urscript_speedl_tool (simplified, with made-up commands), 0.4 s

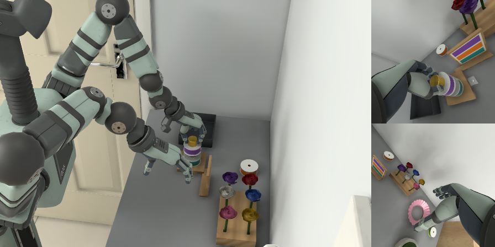R -37 807 768, 0 100 0, 100 0 -4, 81, tips 13 -10 103, 18 89 104, 3 90 105, -11 90 102. L 30 1003 1100, 0 100 0, -98 0 -18, 23, tips 12 -23 104, 19 -58 105, 5 -59 105, -8 -36 47. Base. Camera 1112, 1 65 76, 100 -1 0

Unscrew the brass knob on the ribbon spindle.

right: speedl(in_tool([0.000, -0.001, 0.000, 0.00, 0.00, 0.00]), a=5)
right: rq_move(0)
right: set_thumb([0.000, 0.000, 0.000])
right: set_index([0.000, 0.000, 0.000])
right: set_middle([0.000, 0.000, 0.000])
right: set_ring([0.000, 0.000, 0.000])
left: speedl(in_tool([0.000, -0.002, -0.001, -0.01, -0.01, -1.92]), a=5)
left: rq_move(229)
left: set_thumb([0.000, 0.000, 0.000])
left: set_index([0.000, 0.000, 0.000])
left: set_middle([0.000, 0.000, 0.000])
left: set_ring([0.000, 0.000, 0.000])
set_base([0.000, 0.000, 0.000])
